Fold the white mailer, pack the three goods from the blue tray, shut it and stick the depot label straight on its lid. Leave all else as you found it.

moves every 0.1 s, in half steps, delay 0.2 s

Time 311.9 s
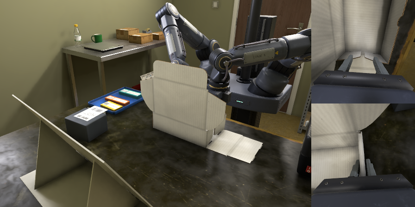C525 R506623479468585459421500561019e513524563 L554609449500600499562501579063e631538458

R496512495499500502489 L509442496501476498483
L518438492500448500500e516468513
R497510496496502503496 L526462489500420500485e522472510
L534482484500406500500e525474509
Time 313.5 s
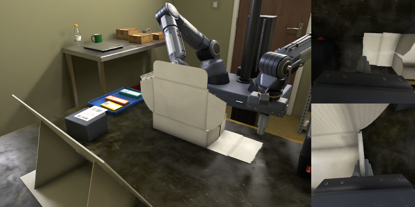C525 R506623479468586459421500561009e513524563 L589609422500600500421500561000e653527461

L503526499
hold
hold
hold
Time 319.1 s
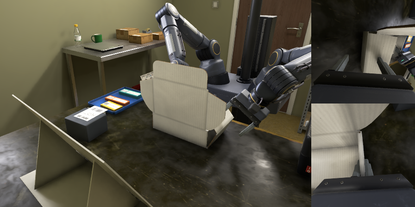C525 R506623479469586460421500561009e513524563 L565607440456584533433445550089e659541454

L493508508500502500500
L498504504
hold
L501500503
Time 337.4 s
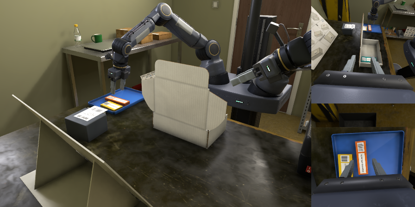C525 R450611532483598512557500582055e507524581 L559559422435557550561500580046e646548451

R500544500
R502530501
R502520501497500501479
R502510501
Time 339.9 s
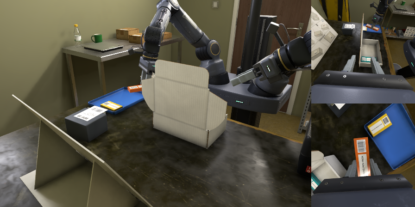C525 R488597504481598491456499590039e515514582 L559559422435557550561500580046e646548451

R604504413500476500500e511520422
R601504414500482500500e518522417
R601504414498482499500e526526414
R601508416498482499500e532528413
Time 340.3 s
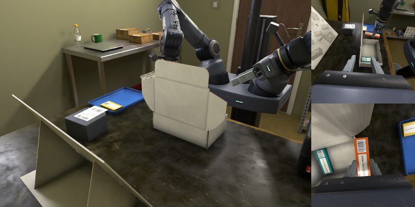C525 R510597486485598486430499572039e516517569 L559559422435557550561500580046e646548451

R584524430500486500500e529532422
R563536448500490500500e521532436
R535530473e511524463
R511510492497498501500
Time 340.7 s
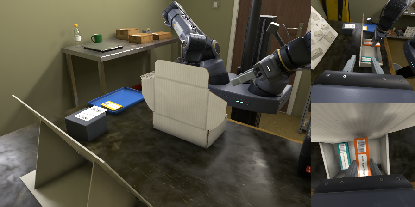C525 R529600468487598485422499563039e522523552 L559559422435557550561500580046e646548451

hold
hold
hold
hold
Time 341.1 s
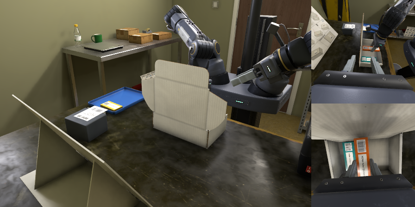C525 R534604464487598484421500561039e523525547 L559559422435557550561500580046e646548451

hold
R498500504
hold
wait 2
R500534504
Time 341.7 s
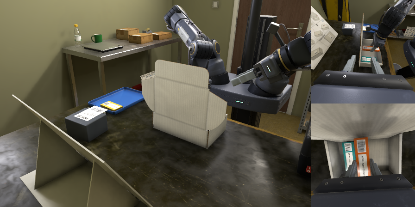C525 R533604464487598484421500561039e523525547 L559559422435557550561500580046e646548451

R500568504
R498582504
R497566501
R497550501
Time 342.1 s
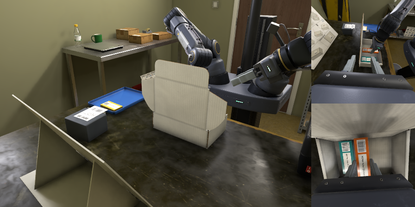C525 R533611464487598484421500561039e523528546 L559559422435557550561500580046e646548451

R499534502e492524489
R499520502
R499514502500500500510
R501504503500500500506
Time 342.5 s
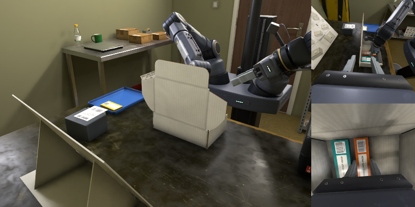C525 R533624464487598484421500561039e521533542 L559559422435557550561500580046e646548451

hold
hold
R499496502
R499480502
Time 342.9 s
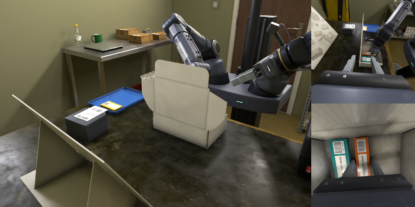C525 R533625464487598484421500561049e521534542 L559559422435557550561500580046e646548451

R499458502
R501434503
R501416503
R497410505
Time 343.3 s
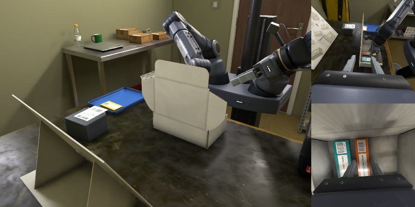C525 R533619464487598484421500561045e522532543 L559559422435557550561500580046e646548451

R490410510500502500495e502472526
R467432536500510500500e488472543
R437452561500518500490e477470563
R417476582500522500500e471470573
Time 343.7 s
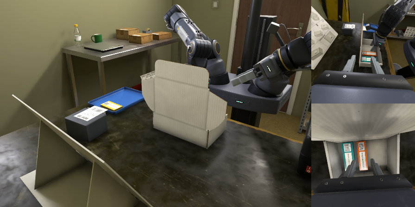C525 R532601465487598484421500562045e523525548 L560559422435557550561500580046e646548451

R411490584500526500489e473476574
R402498583500534500500
R400500575500542500500
R391498566500554500500
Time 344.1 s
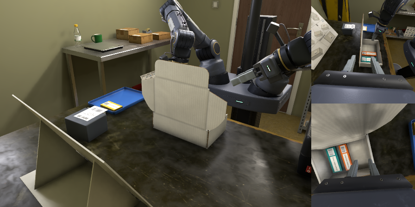C525 R517597479484598485431500573031e518518563 L559559422435557550561500580046e646548451

R388498555500564500500 L497498505500500500497
R382500550500572500500e483514507 L475502516
R381500547500572500500 L451504531
R379500546500574500500 L440506538501500498500
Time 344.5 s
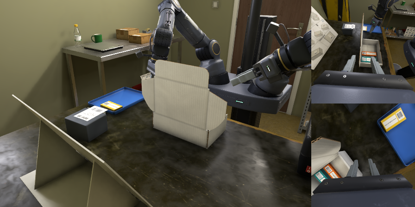C525 R495597493480598492463500593031e516516572 L559559422435557550561500580046e646548451

R385500544500572500500 L440506538
R385500544502574501500 L440506538
R385504544502572501500 L440506538502502501497
R398518540499564502500e469558469 L441504536
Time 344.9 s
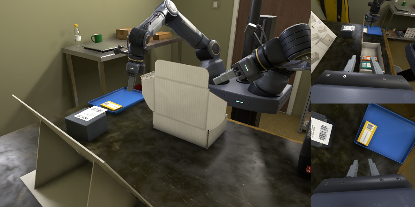C525 R467597504480598504522500598031e512520571 L546561430435558550561499580043e641548451

R416536534499554502500e467566473 L446504532501500498500
R446558523499534502500 L467502523
R476572510499516502500 L490500510
R498548504
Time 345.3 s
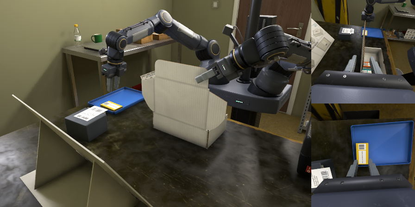C525 R449601511484598512558500581031e506532566 L536562436436557551561498579040e634549453

R504518500
R503498499
hold
hold
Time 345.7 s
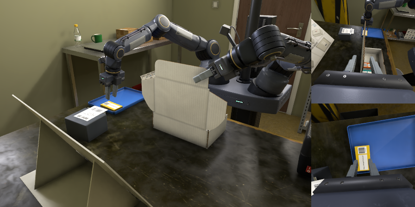C525 R446611513484598513564500577031e504537565 L534562437436558551561498579040e633548453

hold
hold
hold
R504498502
R504498500 L504498502
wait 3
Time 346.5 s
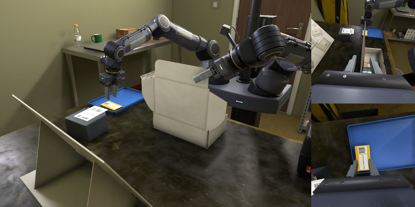C525 R446611512484598513564500577031e504537565 L534562437436558551561498579040e633549453

R504522500
R505546498500498500500
R504548500
R502532501
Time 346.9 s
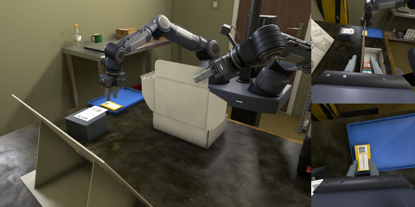C525 R446614512484598513564500577031e504537564 L534562437436558551561498579040e633548453

R501518503
R503512504
R506506506
R509504509
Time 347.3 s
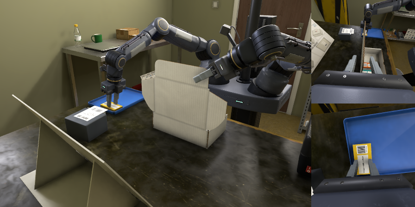C525 R446621512484598513563500577031e503540563 L534562437436558551561498579040e633548453

R509502512
R508502514
R508502514
R509502512500500500519
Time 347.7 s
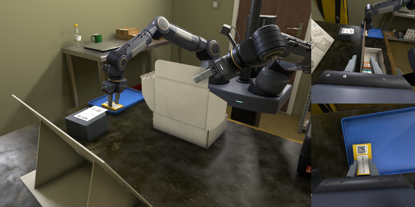C525 R448621513484598513563500577031e503539565 L534562437436558551561498579040e633548453

R505492507
R504480505500500500540
R502472501500500500537
R503472499
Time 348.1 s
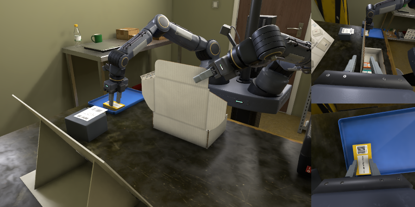C525 R449621515484598513563500577035e503537566 L534562437436558551561498579040e633549453

R502482501
L504500502
hold
hold
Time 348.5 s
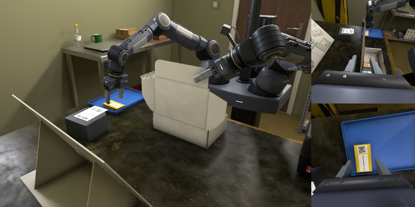C525 R449616515484598513563500577072e504535567 L534562437436558551561498579040e633548453

R504506505500498500500
R505514507
R503526506500498500500e490516501
R501532503
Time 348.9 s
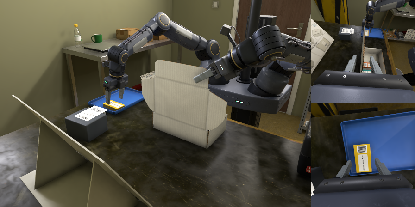C525 R449617515484598513563500578072e504535567 L534562437436558551561498579040e633549453

R502530501
R502522501500500500478 L501498503500500500460
hold
R501502503
